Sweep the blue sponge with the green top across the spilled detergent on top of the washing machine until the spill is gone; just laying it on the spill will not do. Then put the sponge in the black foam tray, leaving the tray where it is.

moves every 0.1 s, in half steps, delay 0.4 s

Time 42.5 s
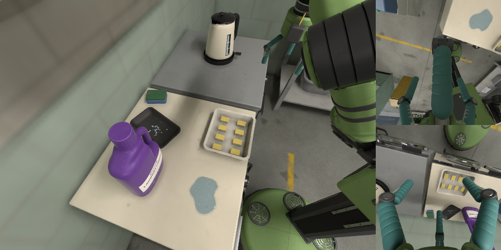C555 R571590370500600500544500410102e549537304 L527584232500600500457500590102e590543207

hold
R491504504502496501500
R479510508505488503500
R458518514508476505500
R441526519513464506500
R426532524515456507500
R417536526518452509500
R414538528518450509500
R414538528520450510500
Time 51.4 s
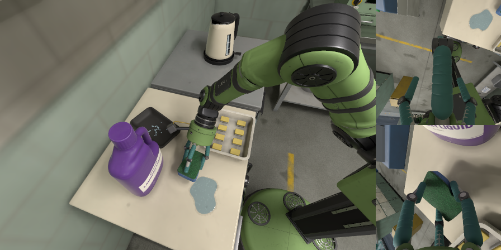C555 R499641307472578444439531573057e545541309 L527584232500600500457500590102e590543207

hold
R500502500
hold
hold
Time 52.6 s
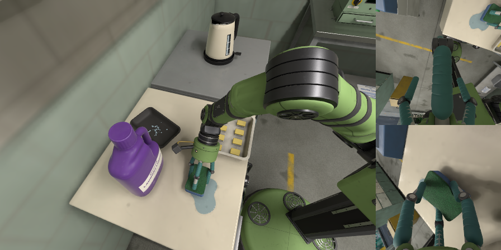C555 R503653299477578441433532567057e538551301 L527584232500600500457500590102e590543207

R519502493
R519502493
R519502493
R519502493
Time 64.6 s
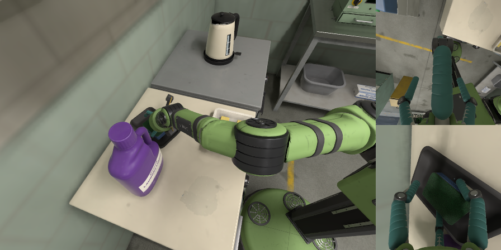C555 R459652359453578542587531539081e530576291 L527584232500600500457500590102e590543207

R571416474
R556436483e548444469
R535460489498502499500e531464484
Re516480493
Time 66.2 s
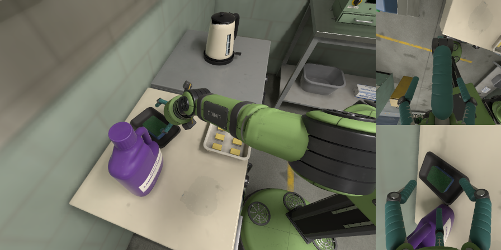C555 R476629350453578542587531539092e544555278 L527584232500600500457500590102e590543207

hold
hold
hold
hold
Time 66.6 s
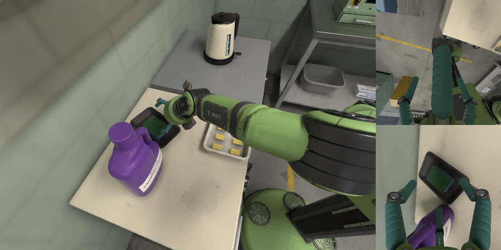C555 R476629350453578542587531539092e544555278 L527584232500600500457500590102e590543207

hold
hold
hold
hold
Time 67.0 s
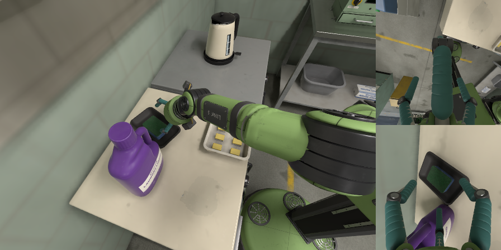C555 R476629350453578542587531539092e544555278 L527584232500600500457500590102e590543207

done
